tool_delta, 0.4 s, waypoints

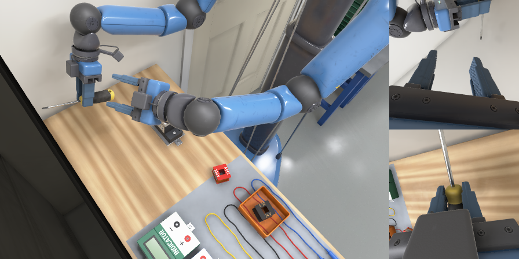R -250 694 518, -13 89 -43, -62 27 73, 27. L -130 548 436, -86 26 45, -18 65 -73, 54. Base. Camera 911, 8 85 53, 100 -9 0

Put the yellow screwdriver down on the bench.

R477526546494474410473 L500500500 B500500500
